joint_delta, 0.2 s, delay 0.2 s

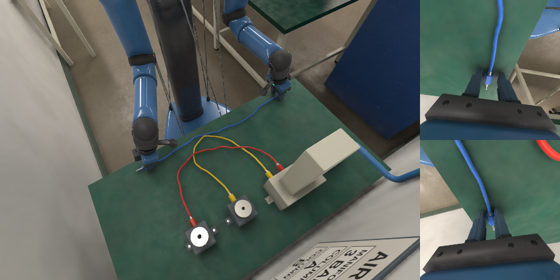R joints 20 -12 111 -14 -95 73, 341 -368 16, -2 -26 -97, 100 -8 0, 22. L joints -4 -16 115 -15 -100 91, 334 257 17, 0 26 -97, -100 0 0, 36. Torso joints 675. Base. Camera 719 -290 767, -41 21 -89, 51 86 -3

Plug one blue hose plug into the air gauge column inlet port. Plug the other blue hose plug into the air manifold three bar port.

R500500500500500500478 L500500499500501500464 B500500500
